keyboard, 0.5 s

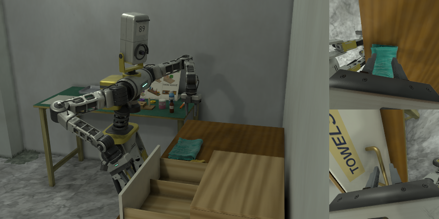R -152 799 1399, 55 82 -17, -78 57 24, 29. L 145 713 2050, 0 100 0, 89 0 -46, 44. Base. Camera 1679, -1 32 95, 100 2 0

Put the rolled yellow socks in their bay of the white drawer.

R> a11 r66 w7 i1 e1 l1 z2
